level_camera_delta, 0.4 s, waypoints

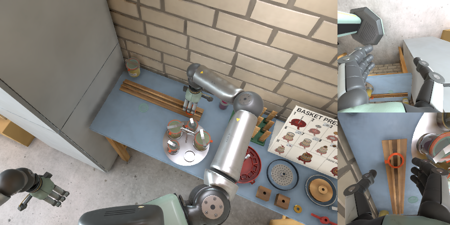R 112 1192 591, 0 100 -1, -39 0 -92, 80, tips 0 -50 145, 23 48 147, 0 48 147, -23 48 147. L -479 1047 132, 0 100 -1, -82 1 58, 94, tips 0 57 145, 23 -54 147, 0 -55 147, -23 -54 147. Base. Camera 1291, -1 91 41, 100 1 0

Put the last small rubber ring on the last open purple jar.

R495569499500500500501t500500500i500501500m500501500r500501500 L500500500500500500499t500501500i500500500m500500500r500500500 B500500500
